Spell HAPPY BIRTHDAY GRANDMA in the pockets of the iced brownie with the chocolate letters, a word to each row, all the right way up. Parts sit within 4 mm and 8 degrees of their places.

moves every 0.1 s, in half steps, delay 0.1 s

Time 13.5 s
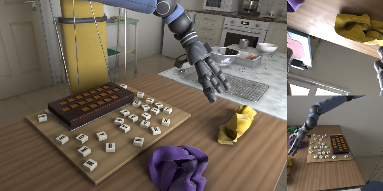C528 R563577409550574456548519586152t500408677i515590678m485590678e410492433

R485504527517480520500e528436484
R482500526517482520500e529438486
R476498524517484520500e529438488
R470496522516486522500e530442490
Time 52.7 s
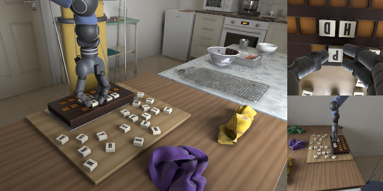C528 R455603433500600500567500574024t500477677i515523678m485523678e361462423

Rt500498500i500502500m500502500
Rt500497500i500503500m500503500
Ri500503500
Rm500501500
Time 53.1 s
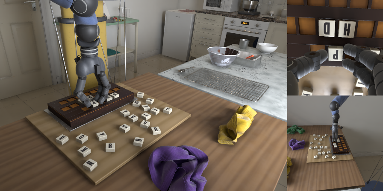C528 R455603434500600500567500574030t500474677i515525678m485526678e361463423

Rm500499500
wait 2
R508478481500504500500
R518460455500510500500t500497500i500503500m500502500
R532464416500520500500m500503500e525482493
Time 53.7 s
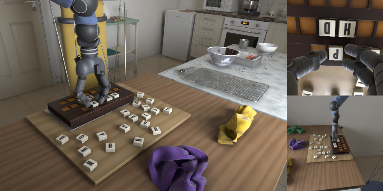C528 R455602432500600500568500573031t500473677i515527678m485525678e361462423

R546488386500526500500i500502500e549494492
R553518368500530500500e564516495
R550540373498528499500e574532498
R534540404498522499500e563532500
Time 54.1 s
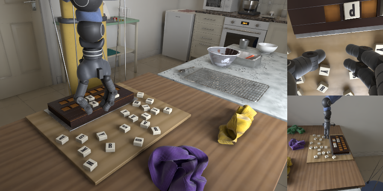C528 R464600410500600501580499561036t500470677i515529678m485528678e370460422

R521524439498514499500
R508508473
hold
hold
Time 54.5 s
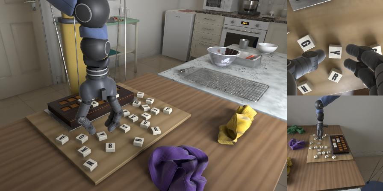C528 R470606395500600501586499551036t500470677i515529678m485528678e379465422

hold
R504514501
R506528502
R503528503
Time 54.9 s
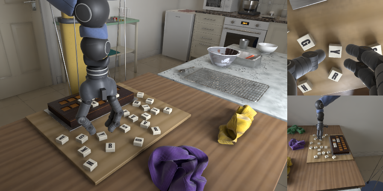C528 R470607395500600500586500551036t500470677i515529678m485528678e380465422

R499518502t500505499i500495499m500496500
R499508502t500506499i500494499m500495500
Rt500506500i500494500
Rt500505500i500495500m500495500
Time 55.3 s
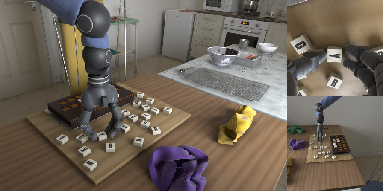C528 R470612395500600500586500551030t500473677i515526678m485526678e381468422

Rt500499500i500496500m500495500
Rt500502500i500499500m500499500
Rt500505498i500498499m500498499
R499496504t500507498i500498499
Rt500507498i500496499m500497499
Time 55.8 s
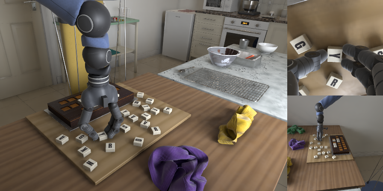C528 R470612395500600500586500551025t500476677i515523678m485523678e381468423

R499492504498502499500m500496499
R495470511498510499500
R487446523500522500500
R472434544500548500500
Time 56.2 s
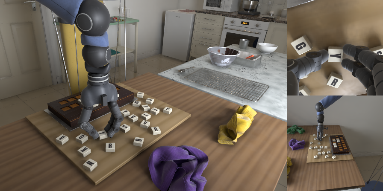C528 R470610395501600499587500549024t500477676i515523678m485523678e379467422

R458436567502570501500
R451456577502582501500
R451484579503586499500
R450504581503588499500
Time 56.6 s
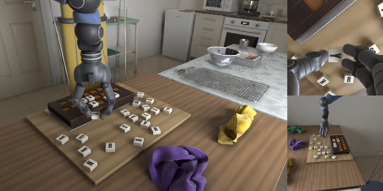C528 R462598407500600499600500506024t500477676i515523678m485523678e365465423

R448508580502590501500e438522517
R451506577502584501500e447516515
R466502556502560501500
R479500533502534501500
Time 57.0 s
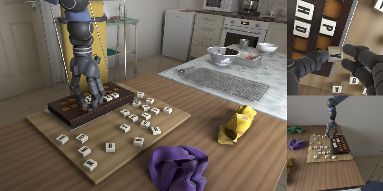C528 R450599425500600499581499441024t500477676i515523678m485523678e350470427

R495498515500516500500
hold
R501498503502500501500
hold
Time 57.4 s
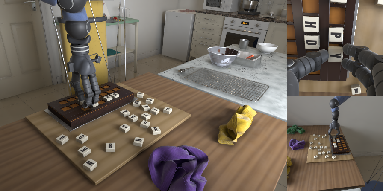C528 R449600427500600499574499433024t500477676i515523678m485523678e349471428

hold
R499504502
R497512501500502500500
R499514502
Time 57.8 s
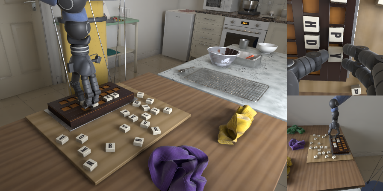C528 R449600427500600500574500433024t500477676i515523678m485523678e350471428

R501510503
R501504503498500499500
Rt500503499i500496499
R501498503t500501500i500499500m500499500
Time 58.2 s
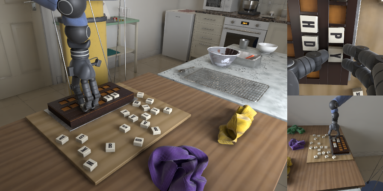C528 R449603427500600500574500432024t500477676i515523678m485523678e350473428

Rt500499500i500501500m500501500
Rt500498500i500502500m500502500
Rt500497500i500503500m500503500
hold
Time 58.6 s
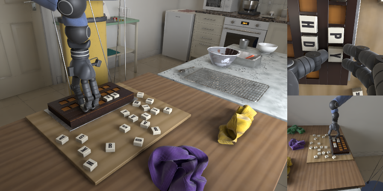C528 R449603427500600500574500432027t500475677i515525678m485525678e350473428

hold
hold
hold
hold
R517478512500498500500
